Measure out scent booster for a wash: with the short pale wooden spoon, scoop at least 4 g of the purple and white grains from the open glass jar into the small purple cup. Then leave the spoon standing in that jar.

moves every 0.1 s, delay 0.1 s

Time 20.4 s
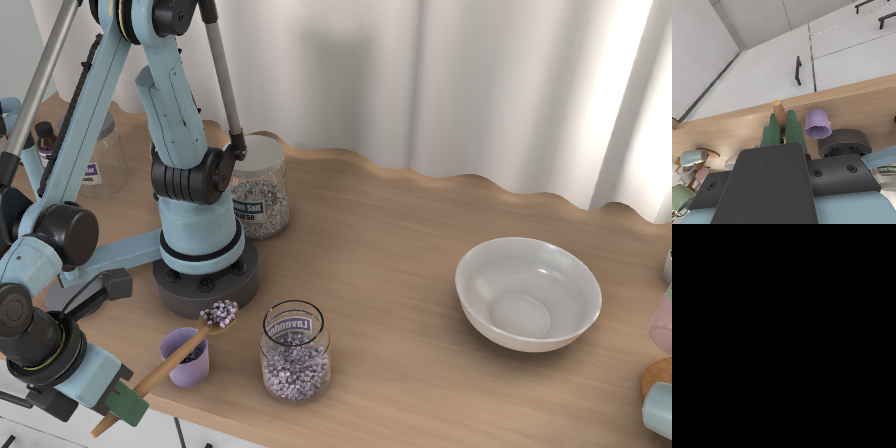C541 R443664357531593518416518552010

R479509497499494502500
R481509498499494503500
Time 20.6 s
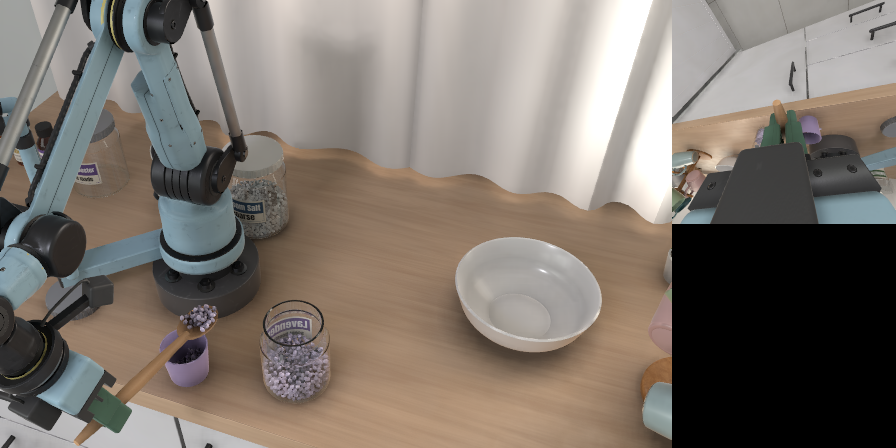C541 R438666356529594519414517548010

R485509498498494504500
R489507497498494506500
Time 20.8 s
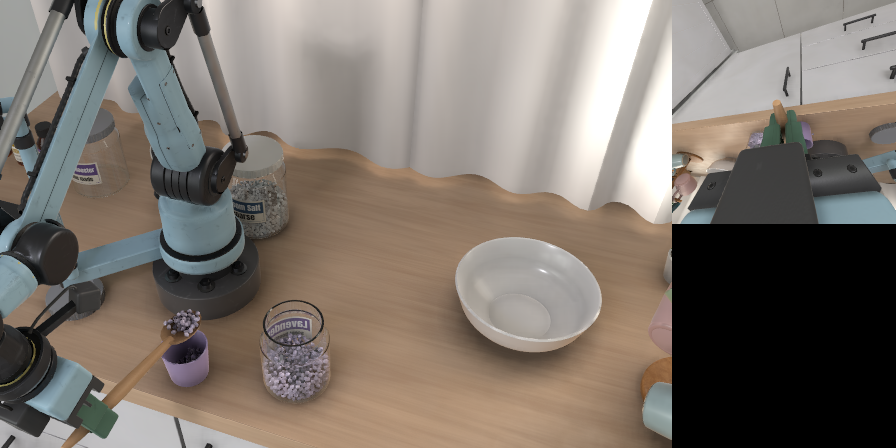C541 R434667356526595519411515544010

R496503496497493510500
R503499496496493513500
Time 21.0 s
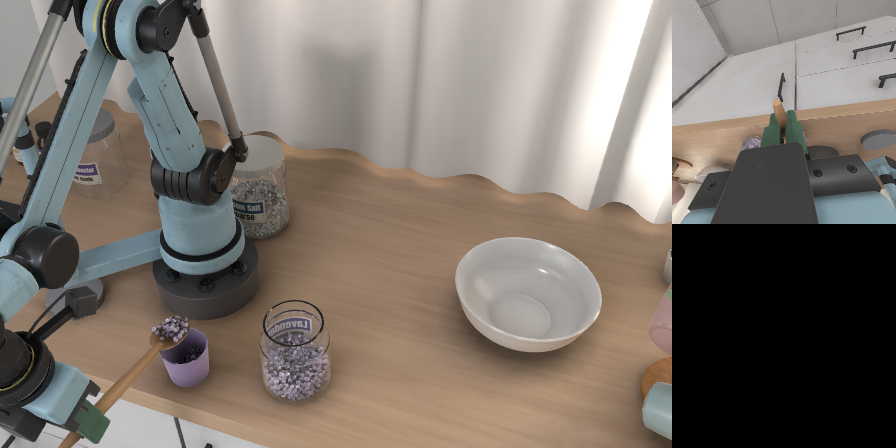C541 R432669355520596518409512539010

R507494498495495516500
R507490499494497517500
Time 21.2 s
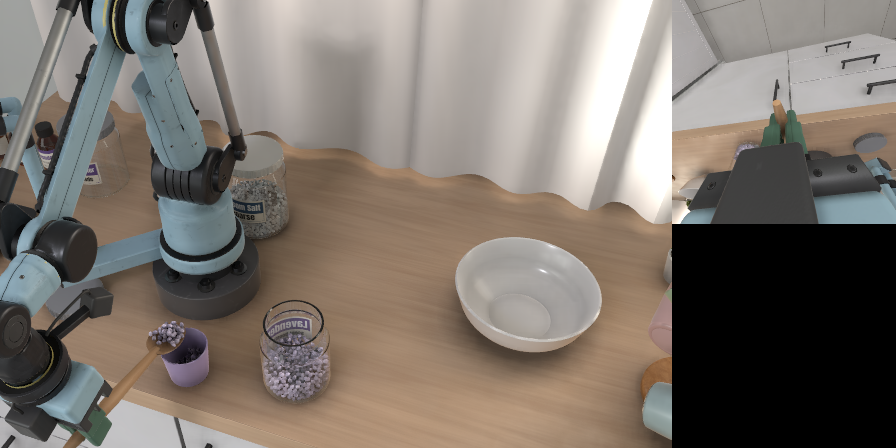C541 R433668354509598516406503534010

R507488500494498517500
R507488501494499517500
